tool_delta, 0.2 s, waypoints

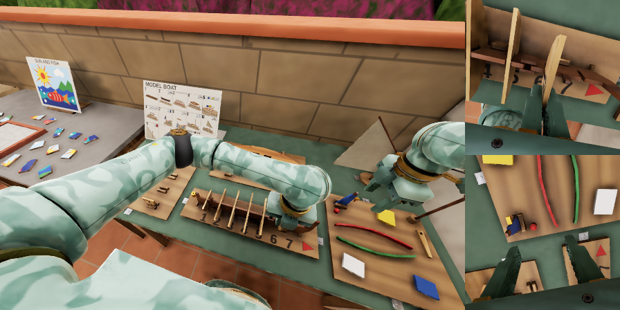R 397 401 207, 0 100 0, -28 0 -96, 55. L 143 474 166, 0 100 0, 96 1 -28, 4. Base. Head 17 47. Camera 570, 0 73 68, 100 0 0

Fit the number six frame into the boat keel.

R500500500 L500500506500500501496 B500500500
